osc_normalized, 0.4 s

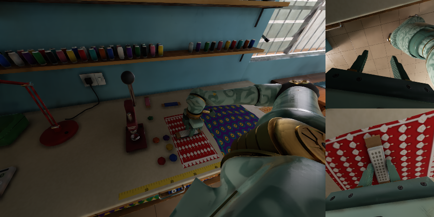R 324 -418 168, 0 1 -100, -87 50 0, 34. L 334 238 266, 0 0 -100, -82 -57 1, 59. Base. Head -45 40. Camera 165 -60 634, 54 -54 -64, -71 -71 0

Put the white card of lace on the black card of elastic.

[0.001, 0.000, -0.003, 0.000, 0.000, 0.000, 0.16, 0.000, 0.000, 0.000, 0.000, 0.000, 0.000, -0.08, 0.000, 0.000, 0.000, 0.000, 0.000]
